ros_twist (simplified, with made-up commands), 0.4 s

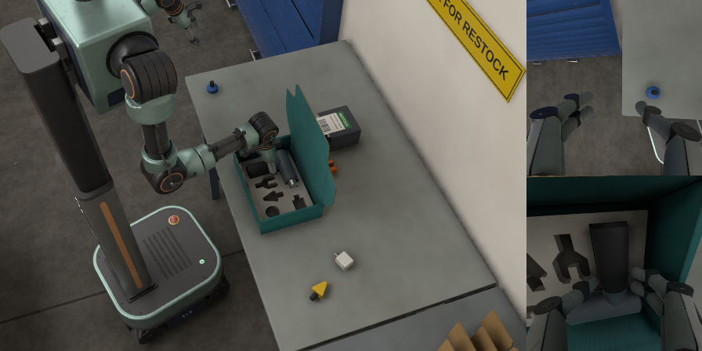R 402 -220 45, 17 10 -98, 28 95 14, 44, tips 0 -31 145, 12 31 146, -12 31 147. L 441 298 198, 40 6 -91, -30 -93 -20, 58, tips 0 38 145, 12 -37 147, -12 -37 147. Base. Camera -202 -1075 1475, 32 47 -82, 83 -56 0

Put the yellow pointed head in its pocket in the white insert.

right_twist: {linear: {x: -0.005, y: -0.004, z: 0.078}, angular: {x: -0.01, y: 0.03, z: -0.11}}
right_gripper: {position: 0.057}
right_thumb: {thumb_x: 0.000, thumb_y: -0.019, thumb_z: 0.000}
right_index: {index_x: 0.000, index_y: 0.017, index_z: 0.000}
right_middle: {middle_x: 0.000, middle_y: 0.018, middle_z: -0.003}
left_twist: {linear: {x: 0.000, y: 0.000, z: 0.000}, angular: {x: 0.00, y: 0.00, z: 0.00}}
left_gripper: {position: 0.059}
left_thumb: {thumb_x: 0.000, thumb_y: 0.000, thumb_z: 0.000}
left_index: {index_x: 0.000, index_y: 0.000, index_z: 0.000}
left_middle: {middle_x: 0.000, middle_y: 0.000, middle_z: 0.000}
cmd_vel: {linear: {x: 0.000, y: 0.000}, angular: {z: 0.000}}
